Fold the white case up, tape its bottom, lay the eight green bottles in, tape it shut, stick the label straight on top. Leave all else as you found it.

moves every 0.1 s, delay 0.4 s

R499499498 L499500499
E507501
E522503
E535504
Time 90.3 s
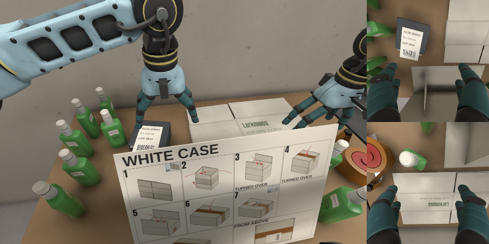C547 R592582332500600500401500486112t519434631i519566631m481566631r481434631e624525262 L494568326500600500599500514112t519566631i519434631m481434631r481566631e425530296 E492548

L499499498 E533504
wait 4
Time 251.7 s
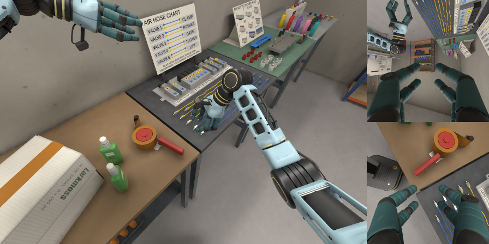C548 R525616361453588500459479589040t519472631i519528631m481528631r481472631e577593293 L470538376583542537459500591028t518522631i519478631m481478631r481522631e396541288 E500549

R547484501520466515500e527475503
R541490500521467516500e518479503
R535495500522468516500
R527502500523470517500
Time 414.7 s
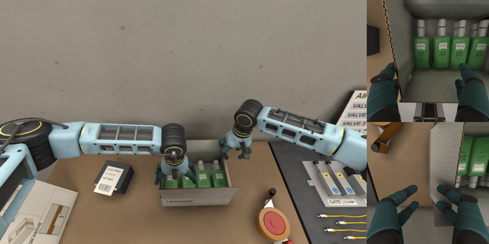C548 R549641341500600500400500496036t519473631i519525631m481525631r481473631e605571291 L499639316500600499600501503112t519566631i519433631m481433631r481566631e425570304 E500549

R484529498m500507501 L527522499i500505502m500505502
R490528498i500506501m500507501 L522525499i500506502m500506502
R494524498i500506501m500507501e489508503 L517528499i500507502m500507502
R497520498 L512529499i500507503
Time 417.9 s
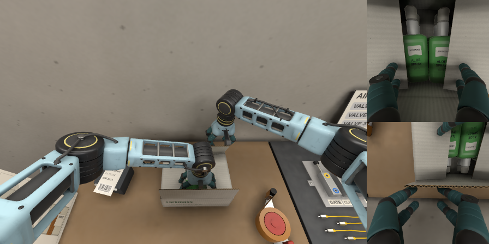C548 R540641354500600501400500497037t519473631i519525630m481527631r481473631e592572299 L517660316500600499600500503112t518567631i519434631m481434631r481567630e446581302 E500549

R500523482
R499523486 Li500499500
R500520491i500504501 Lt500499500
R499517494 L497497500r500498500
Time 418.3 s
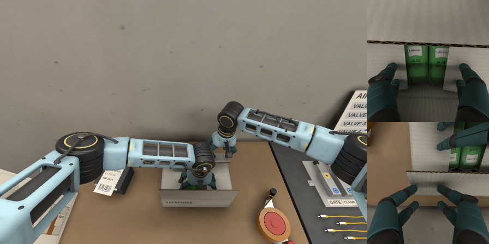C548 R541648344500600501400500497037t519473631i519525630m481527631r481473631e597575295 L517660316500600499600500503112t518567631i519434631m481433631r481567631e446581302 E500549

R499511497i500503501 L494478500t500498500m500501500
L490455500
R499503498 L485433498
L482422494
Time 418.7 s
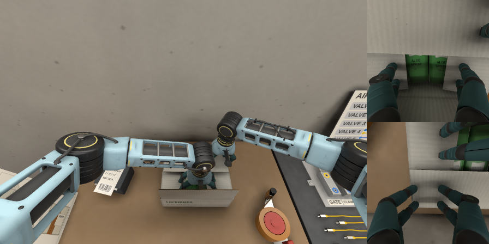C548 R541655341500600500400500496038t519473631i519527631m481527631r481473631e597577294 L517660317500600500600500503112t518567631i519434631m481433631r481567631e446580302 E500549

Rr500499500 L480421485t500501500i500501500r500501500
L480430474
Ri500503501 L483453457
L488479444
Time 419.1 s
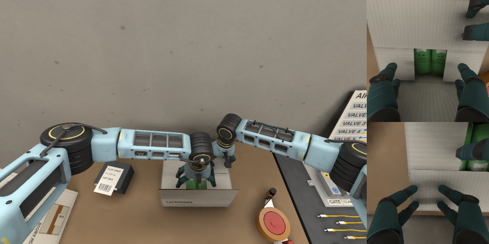C548 R541655341500600500400500496039t519473631i519527631m481527631r481473631e597578294 L514644317500600500600500503112t518565631i519433631m481434631r481565631e441575305 E500549

L493514443
Rt500501500 L497540452
L499554470
L499553486
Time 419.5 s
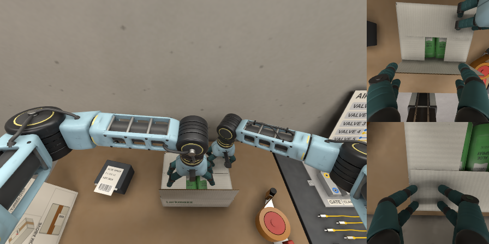C548 R541655341500600500400500496039t519473631i519527631m481527631r481473631e597578294 L508622304501600501600499503112t518566631i519434631m481434631r481566631e432565307 E500549

L498536501
L498517510
L498501518
L498494524
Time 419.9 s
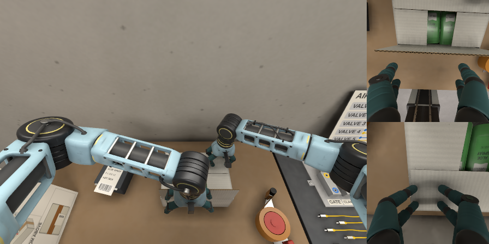C548 R541655341500600500400500496039t519473631i519527631m481527631r481473631e597578294 L508638292499600500600501503112t518566631i519434631m481434631r481566631e433573305 E500549

L498495526
L499498525
L499504525
L498507528t502500500
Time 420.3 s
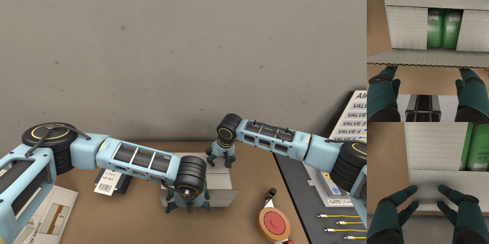C548 R541655341500600500400500496039t519473631i519527631m481527631r481473631e597578294 L507642297500600499600500503112t518566631i519434631m481434631r481566631e433574304 E500549

Ri500502501 L498513530
L498517530i500499500
L498521526t503500500
L498522521t504500500
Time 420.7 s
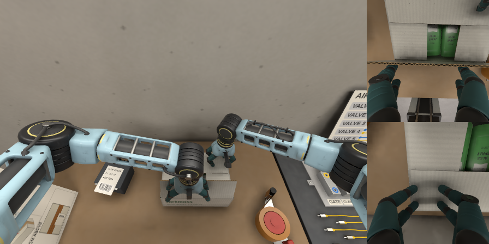C548 R541655342500600500400500496038t519473631i519527631m481527631r481473631e597578295 L507642306499600499600501502112t516566631i519434631m481434631r481566631e432573305 E500549

L498523516
L499523512t504498501
L499521507
L499517504
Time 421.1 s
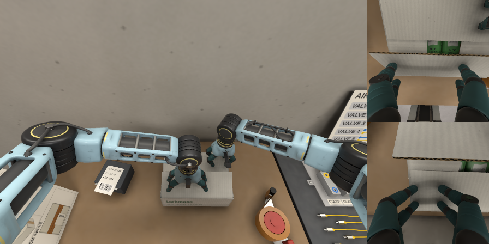C548 R541655342500600500400500496038t519473631i519527631m481527631r481473631e597578295 L507648314500600499600500502112t517567630i519434631m481434631r481566631e433574305 E500549

Rt500500501 Li500501501
Lt501497501
Li500502501
Lt500497501r500499500
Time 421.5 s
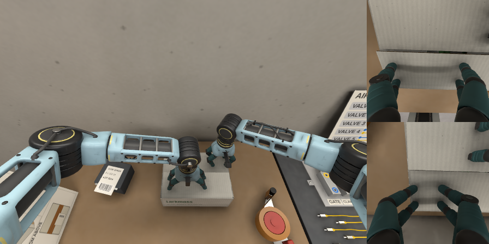C548 R541655342500600500400500496038t519473631i519527631m481527631r481473631e597578295 L507655317500600499600500502112t520567631i519433631m481434631r481566631e435577304 E500549

hold
L499502500t499498501
Lm500500501
R499500500t499494499i500507500m500505500r500495500 L499499500t499498501i500502501r500499501
R499485501t499493499i500508500 L499483498t499498501
R499465503t500493499i500509500 L499463496t499498501i500503500
R499443506t500498500 L499442493t499498501
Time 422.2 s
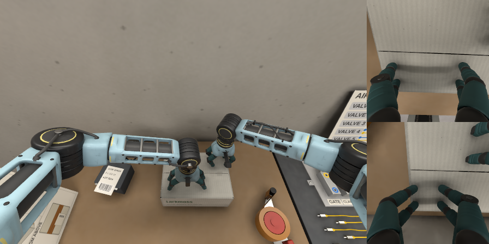C548 R541655341500600500400500496038t519473632i519527631m481527631r481473631e597578295 L507656318500600500600500503112t520566631i519433631m481434631r481566631e435577304 E500549

R501434508501502500500t501501500i500505500e508473506 L499435490i500501500
R514447510501515501500i500502500e513477500 L499450491i500499499
R529467512501529502500i500498500 L500473493t500501500i500498500r500501500
R542484514501541503500i500496500 Lt500501499
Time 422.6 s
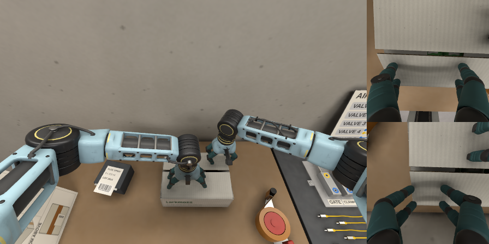C548 R541646342500600500400500496052t518466631i519534631m481531631r481468631e599574294 L507646316500600500600500503112t518565632i519436631m481434632r481566632e433573304 E500549

R548490515501544503500 L501498499t500501499i500499500m500500499
R549492515502545504500
R549492514502545504500
R549491514501545504500
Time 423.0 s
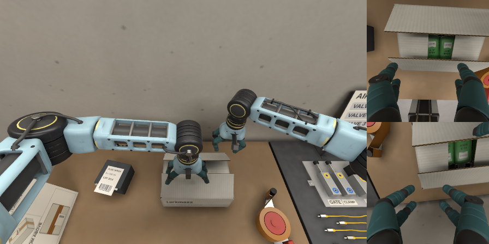C548 R549632346498600502403498523051t519468631i519534631m481532631r481468631e605568292 L507633314500600500600500503112t518565632i519434631m481434632r481566631e432568306 E500549

R550491514500545504500
R550491515500545505500
R550491515500545505500e510494490
R550491515500545506500e509492492
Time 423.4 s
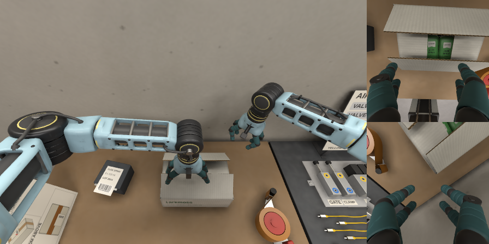C548 R566629352495600505429493570049t519468631i519532631m481532631r481468631e612567286 L507633314500600500600500503112t518566631i519434631m481434631r481567631e431568306 E500549

R550490515500544506500
R550491515500544506500
R548490515499544507500
R548491514499545507500
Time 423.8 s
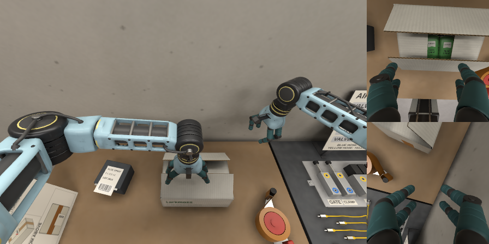C548 R583626357492599508476490597049t519468631i519532631m481532631r481468631e616565282 L507633314500600500600500503112t518566631i519434631m481434631r481567631e431568306 E500549

R547491514498545508500
R546492513498544507500
R542492512498541507500
R529494508499529505500
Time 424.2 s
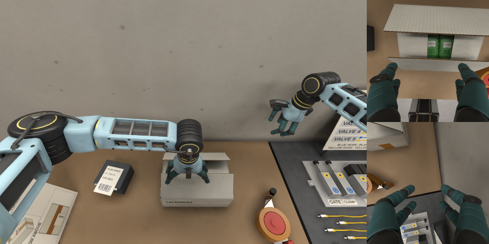C548 R600623363488599511530492595049t519468631i519532631m481532631r481468631e617563281 L507633314500600500600500503112t518566631i519434631m481434631r481567631e431568306 E500549

hold
hold
hold
R498499498500500499500
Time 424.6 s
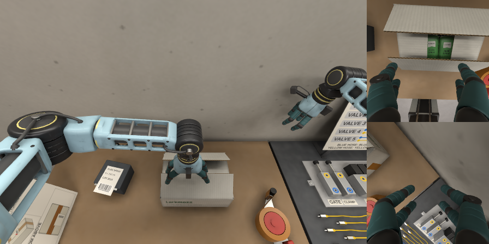C548 R615621368485598515571500570049t519468631i519532631m481532631r481468631e615563283 L507633314500600500600500503112t518566631i519434631m481434631r481567631e431568306 E500549

hold
hold
hold
hold
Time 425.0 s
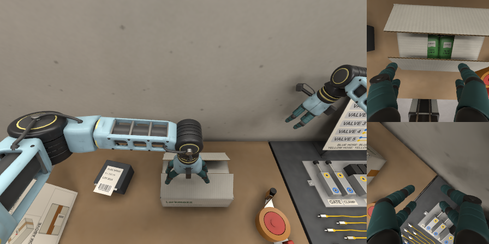C548 R616620368486598516574500567049t519468631i519532631m481532631r481468631e615563283 L507633314500600500600500503112t518566631i519434631m481434631r481567631e431568306 E500549

R497498499
R496498498 L498499498
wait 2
L498500499
hold
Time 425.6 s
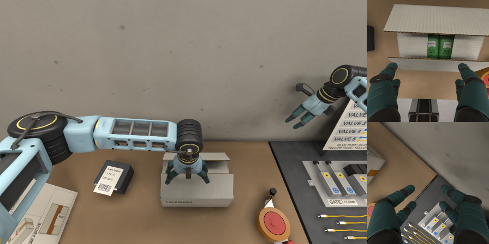C548 R616620368486598515574500567049t519468631i519532631m481532631r481468631e615563283 L507633314500600500600500503112t518566631i519434631m481434631r481567631e431568306 E500549

hold
B499501499
B496506493
B490515483
B483525472
B477535462
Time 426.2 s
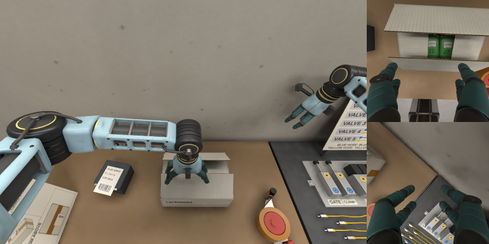C548 R616620368486598515574500567049t519468631i519532631m481532631r481468631e615563283 L506633314500600500600500503112t518566631i519434631m481434631r481567631e431568306 E500549

B472543453
B468550445
B465555439
B464559436
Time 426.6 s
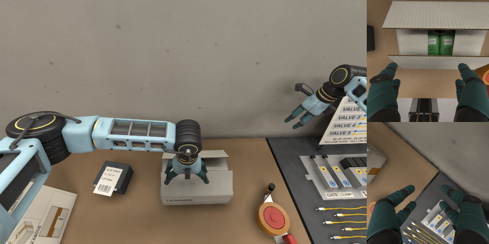C548 R615621367486598515574500567049t519468631i519532631m481532631r481468631e613562277 L505633313499600499600501503112t518566631i519434631m481434631r481567631e428567303 E500549

B463560435
R498499500 B464560435
B465557437
B467553442
